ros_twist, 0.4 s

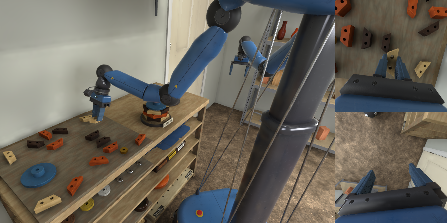R 636 -260 176, 0 0 -100, 46 89 0, 94. L 278 690 95, -21 24 -95, 75 66 0, 25. Base. Camera -589 555 613, 84 -21 -49, -21 -98 5

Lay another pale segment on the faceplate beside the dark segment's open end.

right_twist: {linear: {x: 0.000, y: 0.000, z: 0.000}, angular: {x: 0.00, y: 0.00, z: 0.00}}
right_gripper: {position: 0.094}
left_twist: {linear: {x: 0.192, y: -0.183, z: 0.019}, angular: {x: 0.00, y: 0.01, z: -0.48}}
left_gripper: {position: 0.000}
cmd_vel: {linear: {x: 0.000, y: 0.000}, angular: {z: 0.000}}
